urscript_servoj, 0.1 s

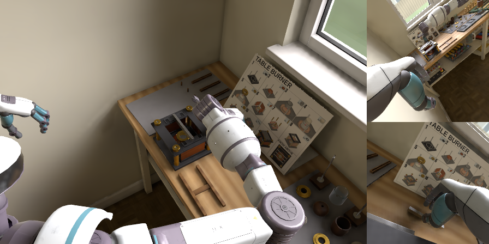R joints 87 64 -67 101 37 -88 90, 762 -497 61, 4 -4 -100, 58 -82 5, 22, tips 21 37 154, 33 79 155, 9 79 155. L joints 121 75 -83 137 97 -60 4, 500 178 255, 1 0 -100, -50 86 -1, 58, tips 21 -19 153, 30 -97 154, 6 -97 155. Torso joints 452. Base. Camera -123 -447 1100, 66 10 -75, 15 -99 0
servoj([1.5207, 1.1160, -1.1698, 1.7572, 0.6531, -1.5397, 1.5756]) # right
rq_move(207) # right
set_thumb([0.021, 0.037, 0.154]) # right
set_index([0.033, 0.079, 0.155]) # right
set_middle([0.009, 0.079, 0.155]) # right
servoj([2.1166, 1.3012, -1.4460, 2.3900, 1.6987, -1.0457, 0.0662]) # left
rq_move(131) # left
set_thumb([0.021, -0.019, 0.153]) # left
set_index([0.030, -0.097, 0.154]) # left
set_middle([0.006, -0.097, 0.155]) # left
set_torso([0.452])
set_base([0.000, 0.000, 0.0000])

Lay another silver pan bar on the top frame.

servoj([1.5228, 1.1159, -1.2038, 1.7519, 0.6467, -1.5161, 1.5982]) # right
set_thumb([0.021, 0.036, 0.154]) # right
servoj([2.1178, 1.3006, -1.4452, 2.3896, 1.6996, -1.0467, 0.0665]) # left
set_thumb([0.022, -0.019, 0.153]) # left
set_index([0.030, -0.098, 0.155]) # left
set_middle([0.006, -0.097, 0.154]) # left
set_base([0.000, 0.000, 0.0001])
